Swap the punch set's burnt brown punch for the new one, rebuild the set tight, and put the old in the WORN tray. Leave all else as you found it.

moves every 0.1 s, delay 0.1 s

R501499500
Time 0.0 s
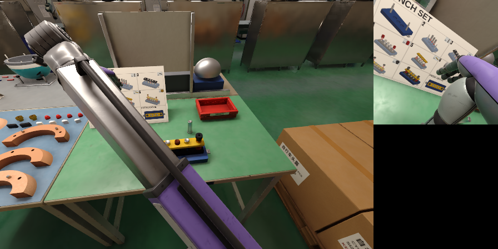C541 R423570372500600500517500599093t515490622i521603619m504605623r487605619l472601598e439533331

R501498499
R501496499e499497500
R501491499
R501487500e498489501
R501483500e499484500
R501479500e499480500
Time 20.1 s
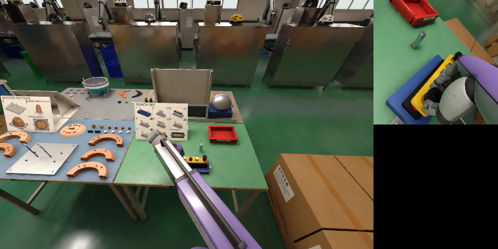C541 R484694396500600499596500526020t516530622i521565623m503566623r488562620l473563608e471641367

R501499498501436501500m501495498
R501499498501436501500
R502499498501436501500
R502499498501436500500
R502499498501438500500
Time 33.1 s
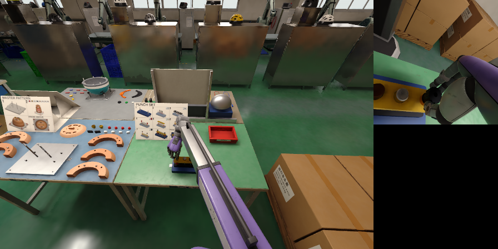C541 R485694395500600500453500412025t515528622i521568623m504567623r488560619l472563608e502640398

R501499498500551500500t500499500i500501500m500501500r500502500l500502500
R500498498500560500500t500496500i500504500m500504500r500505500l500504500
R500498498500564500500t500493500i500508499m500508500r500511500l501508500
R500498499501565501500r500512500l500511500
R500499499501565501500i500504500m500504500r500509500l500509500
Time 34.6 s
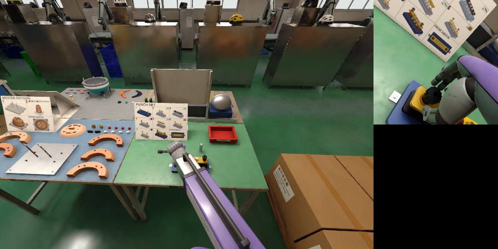C541 R484694396499600498517502599040t515520622i521575623m504575623r488576620l473577607e497639346

R501499501501564499500
R501499501500564499500
R501499501500565499500
R501498501499564499500
R502498500499563499500t500502500i500499500m500499500r500498500l500498500
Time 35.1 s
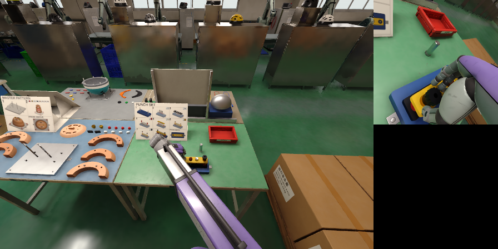C541 R485694396499600501594501534040t515520622i521575623m504575623r488576620l473577607e475640359

R502498500499555499500t500505500i500496500m500495500r500495500l500495500
R501499499499546499500t500509500i500492500m500492500r500492500l500492500
R501499499498528499500t500511500i500490500m500489500r500490500l500492500
R501499499499513500500t500502500i500499500m501499500r500495500l500496500
Rt501507497i500498499m501499499r500496500l500497500
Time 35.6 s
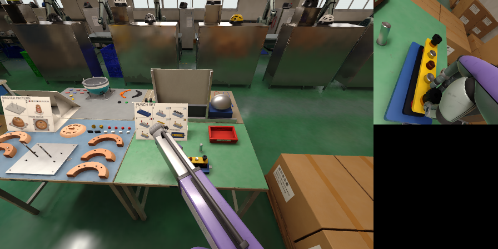C541 R485694396500600500593500463024t514528622i521567623m503567623r488566620l473568607e470640380

Rt502514495i499495498m501497498
Rt502518494i499492498m500495498
R501498499500491500500t502516495
R501498499500473500500i500492499m500495499l500499500
R501498499500455500500
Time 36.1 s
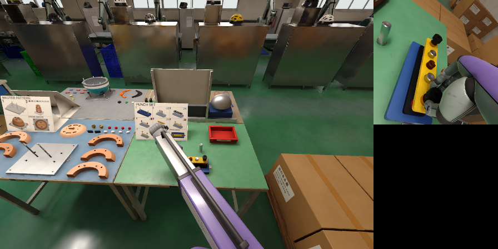C541 R485694396500600500595500469022t515530621i521566622m504568622r488564620l472566607e470640380

R501498498500443500500t501516495m500494499r500499500l500498500
R501498498500439500500t499516495r500498500
R500498497501436500500
R501499497501436500500t496516494
R502499497501436500500
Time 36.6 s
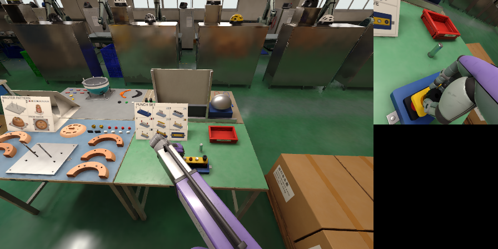C541 R484694396500600499581501558019t518531622i521564622m504566623r488562620l472564607e476640359

R502499497501436500500m501495498
R503499498501436501500
R503499498501437501500t495515494i500494498
R504498499501439501500
R504499499501441501500
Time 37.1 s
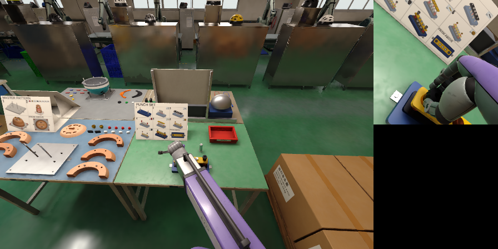C541 R484694395501600499482501598020t518531621i522565622m504567623r488562620l472564607e502639347

R504499500501442501500t494514495
R504499501501442501500
R504498501500440501500
R504498502500437502500
R503499502499436502500
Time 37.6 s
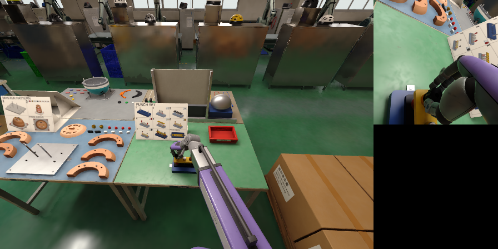C541 R484694395501600500409501540020t516531621i522565622m504567623r488562620l472564607e517639363

R503499503499436501500
R502499503499436501500
R502498503499437501500
R501499503499436501500
R501499503499438500500t496511496i499495499m500495498
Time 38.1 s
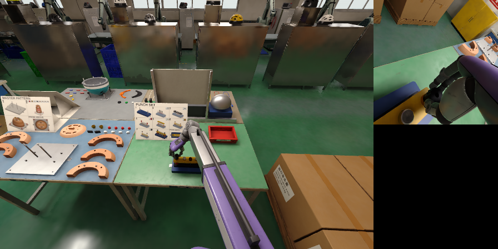C541 R485693395500600500413500450020t516531621i522565622m504568623r488562620l472564607e514640385

R500498502499448500500t499503499i500498500m500498500
R499498502499464500500t500499500i500501500m501500500
R499499501500493500500m500501500r500501500l500501500
R500499500500522500500t500499500r500502500l500502500
R501499498500544500500i500500499m500501500
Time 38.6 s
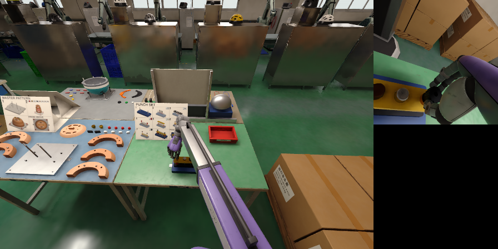C541 R485693395500600500452500412024t516529622i522567622m505569623r488562620l472565607e502640398

R500498498500555500500t500497500i500502500m500503500r500504500l500504500
R499498498500559500500t500492500i500508501m500506500r500508500l500508500
R500499499500561501500t499491500i499510501r500511500
R500499498501561501500t499494500i499507500r500509500l501505500
R500499498501561501500i499502500l500503500
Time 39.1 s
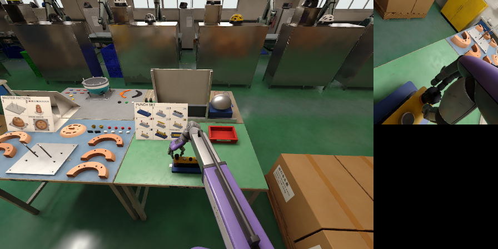C541 R485694395501600499401500484039t516521622i522576623m504575623r487573620l472573608e516640382

R500498498501561500500i500499500l500503500
R500499499501560500500i500498500l500503500
R500498500502560500500l500502500
R500498500502560500500
R499498500502559500500
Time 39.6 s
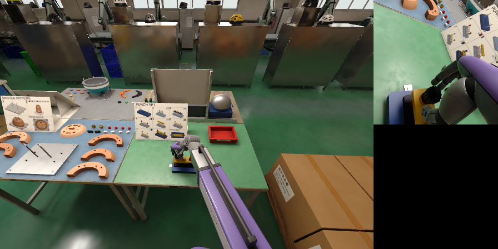C541 R485694395500600498433501574041t515520622i521575623m504575623r488576620l473577607e515639357

R499498500502558499500
R499499500501559499500
R500498501501560499500
R500498501501560499500
R501498501501561498500
